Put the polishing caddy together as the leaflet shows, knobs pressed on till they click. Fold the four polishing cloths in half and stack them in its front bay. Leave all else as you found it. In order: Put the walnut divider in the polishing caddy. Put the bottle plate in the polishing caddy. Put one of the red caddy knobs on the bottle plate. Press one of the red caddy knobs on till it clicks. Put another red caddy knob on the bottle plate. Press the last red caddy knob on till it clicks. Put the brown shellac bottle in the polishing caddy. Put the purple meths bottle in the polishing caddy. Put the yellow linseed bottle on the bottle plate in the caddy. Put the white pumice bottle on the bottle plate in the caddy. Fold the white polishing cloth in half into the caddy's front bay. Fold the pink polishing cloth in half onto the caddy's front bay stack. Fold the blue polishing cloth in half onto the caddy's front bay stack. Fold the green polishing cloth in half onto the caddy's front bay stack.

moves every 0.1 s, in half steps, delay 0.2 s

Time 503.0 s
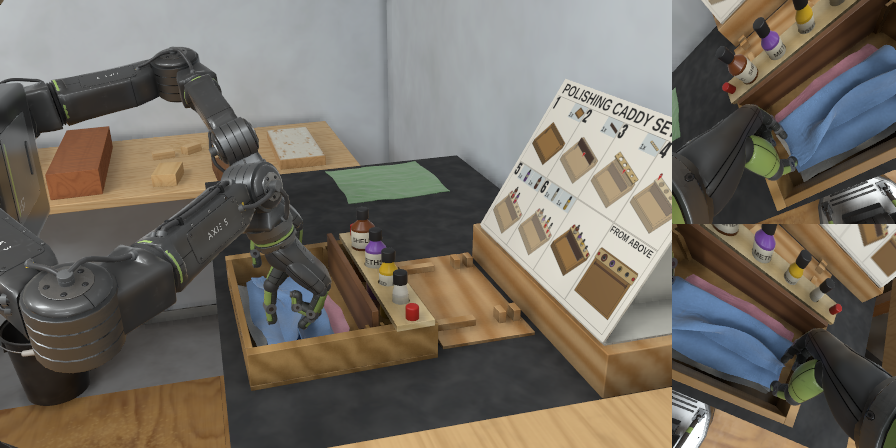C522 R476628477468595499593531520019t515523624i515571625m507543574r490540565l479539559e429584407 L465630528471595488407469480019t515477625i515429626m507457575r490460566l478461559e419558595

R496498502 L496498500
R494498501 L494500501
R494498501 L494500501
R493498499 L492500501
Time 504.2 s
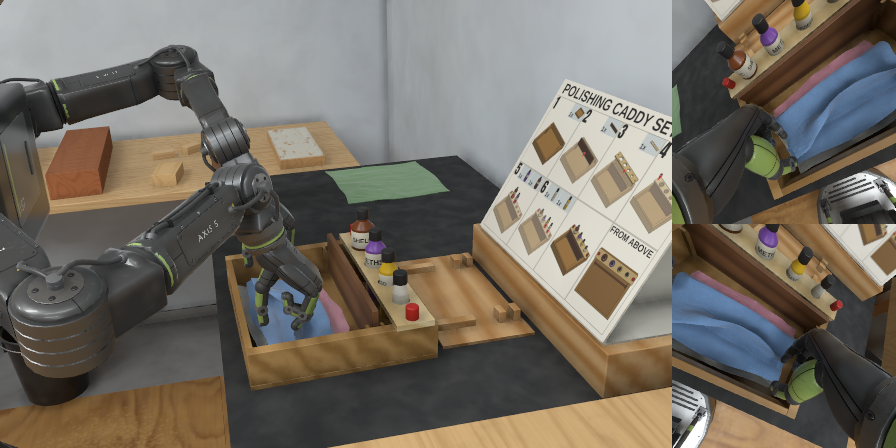C522 R473628476469595499593530521019t515523624i515571625m507543574r490540566l479539560e427584405 L461628527472595488407470479019t515477625i515429626m507457575r490460566l479461559e419557596

R498478501502500495500 L496476502501498493500
R500478500501500493500 L499474503502500495500
R500478500501498493500 L499474503502500495500
R501478502499498494500 L499474503501500493500
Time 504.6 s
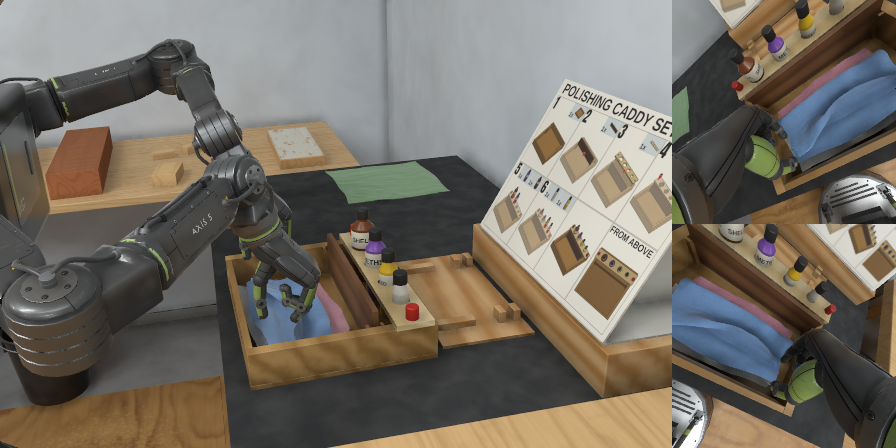C522 R473624476473596500594526522019t515523624i515571625m507543574r490540566l479539560e427583404 L461624527476596488406474477019t515477625i515429626m507457575r490460566l479461559e418554597

R501478502500500496500 L499476503501498493500
R501480502502500495500 L498480501
R501484502 L498482501500500496500
R501490502501500497500 L499488503
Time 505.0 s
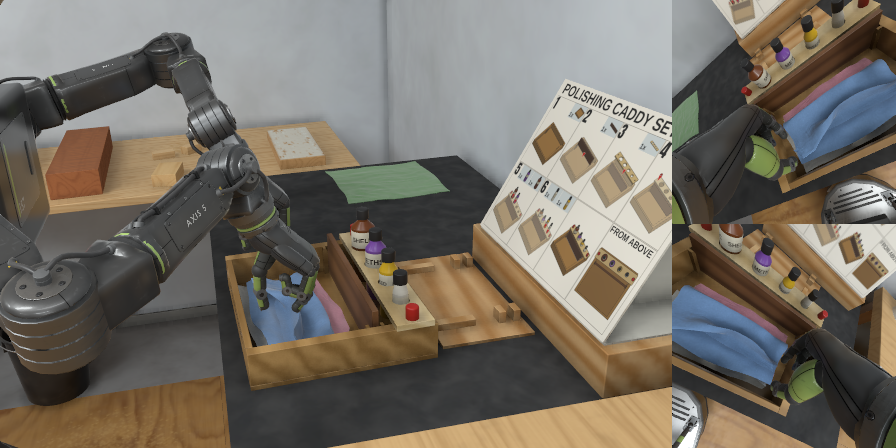C522 R474620476477597501595522523019t515523624i515571625m507543574r490540566l479539560e426581403 L461619528480597489405478476019t515477625i515429626m507457575r490460566l479461559e417551597

hold
hold
R496498502
hold
hold
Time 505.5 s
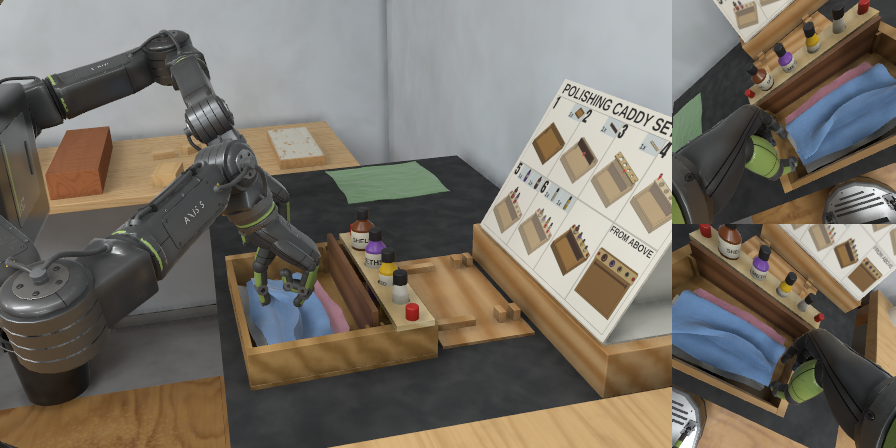C522 R474619476478598501595521523019t515523624i515571625m507543574r490540566l479539560e426581403 L462618528481598489405479477019t515477625i515429626m507457575r490460566l479461559e417550597

L496498502
hold
L496498502
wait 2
R498498510499498498500 L497498508
R499500518500498496500 L495498513501500497500
R498502525501500493500 L494498518
R497504528501500493500 L494498522501500497500
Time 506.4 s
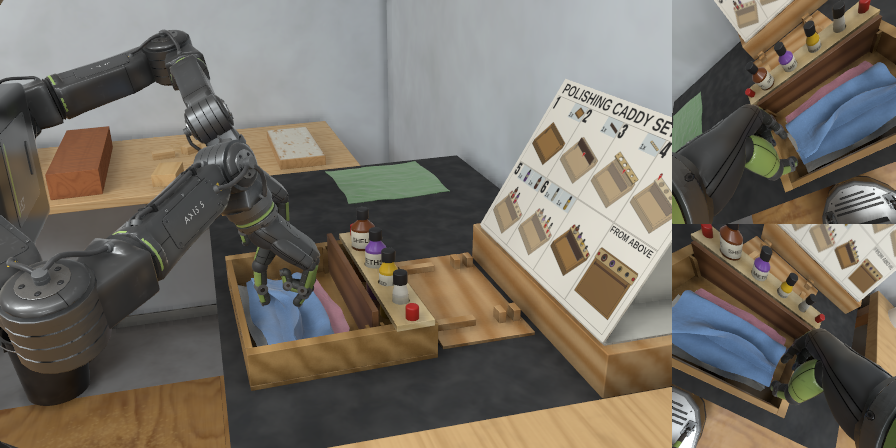C522 R475619478480598501595519524019t515523624i515571625m507543574r490540566l479539560e427582404 L461618529482598490405480477019t515477625i515429626m507457575r490460566l479461559e416550599

R497506529501500493500 L494498522500500496500
R501508532501500493500 L492498523500500496500
R500508535501500493500e514506518 L493498525500500496500
R500510535502500490500e514502518 L494498527500500496500
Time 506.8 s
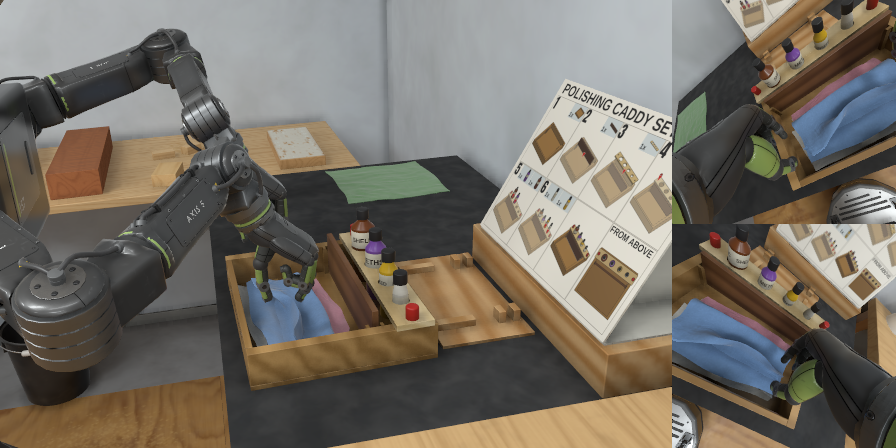C522 R475621484485599502596514524019t515523624i515571625m507543574r490540566l479539560e429584407 L460618533484598490404483476019t515477625i515429626m507457575r490460566l479461559e414550602

R501512532502500490500e512508517 L494498527503500497500
R500514530501500491500 L492496527503500497500
R501516528501500493500 L494496527500500496500
R500518526501500493500 L494498527500500496500
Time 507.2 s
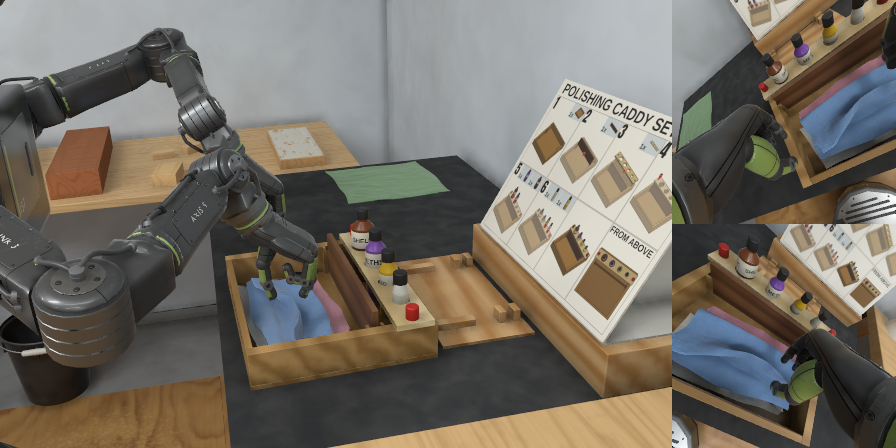C522 R475624491491600503597508524019t515523624i515571625m507543574r490540566l479539560e432585411 L460618539487599491404486476019t515477625i515429626m507457575r490460566l479461559e411550607

R501520523501500493500 L493498525500500496500
R502520521501500493500 L492498523500500496500
R503518516501500493500 L494498522501500497500
R501516513502500495500 L495498519501500497500e489494511
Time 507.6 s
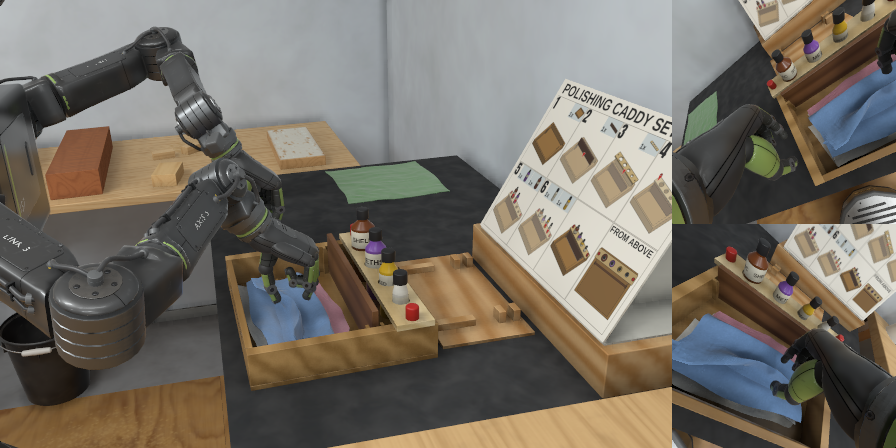C522 R476628496496600505597503525019t515523624i515571625m507543574r490540566l479539560e433588414 L459618544491599491404489476019t515477625i515429626m507457575r490460566l479461559e408550612

R501514513502500495500 L494498518501500497500
R500510511 L496498515501498497500
L496498511
R498500501 L497498503
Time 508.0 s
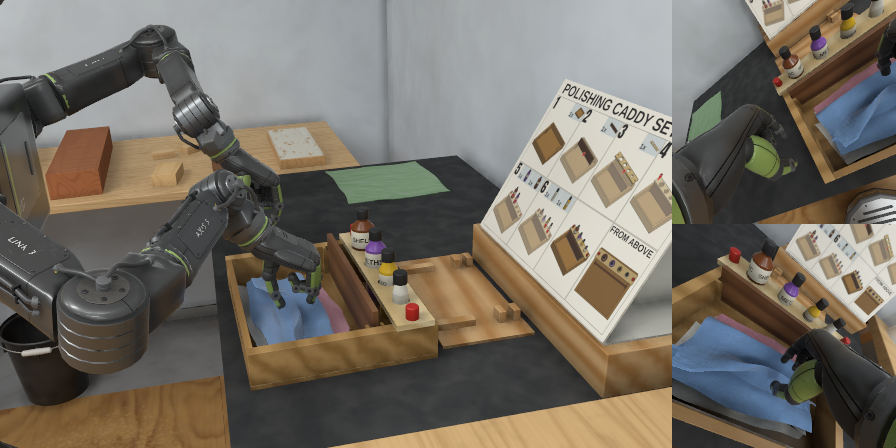C522 R477632499499600506597499525019t515523624i515571625m507543574r490540566l479539560e433591415 L458618548492599492403491476019t515477625i515429626m507457575r490460566l479461559e406550614

hold
hold
hold
hold
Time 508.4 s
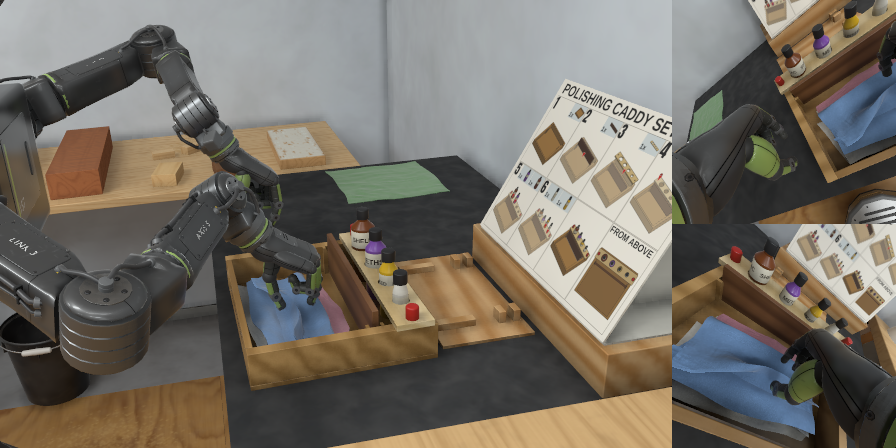C522 R477632499499600506597499525019t515523624i515571625m507543574r490540566l479539560e433591415 L458618548493599492404491475019t515477625i515429626m507457575r490460566l479461559e406550614

R498500501
R498502501
R498506501
R498508501
R498510501
R498510501
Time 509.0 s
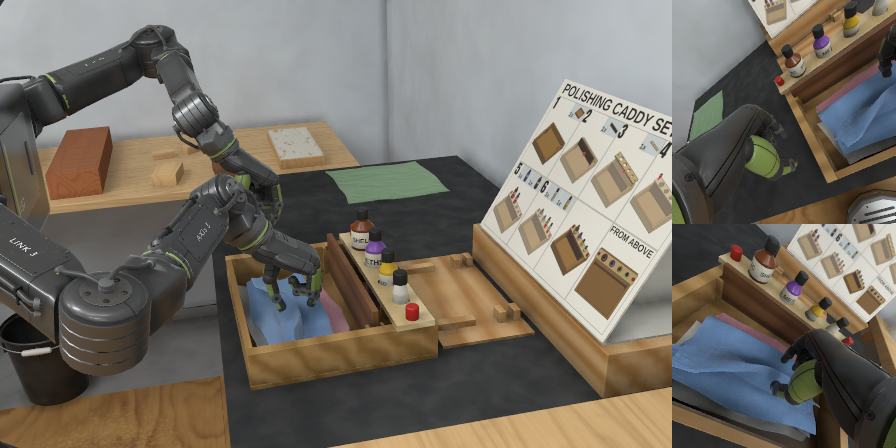C522 R477633499499600506597500525019t515523624i515571625m507543574r490540566l479539560e433592415 L458618548493599492404491475019t515477625i515429626m507457575r490460566l479461559e406550614

R497510499
R497510499
R497510499
R498508501
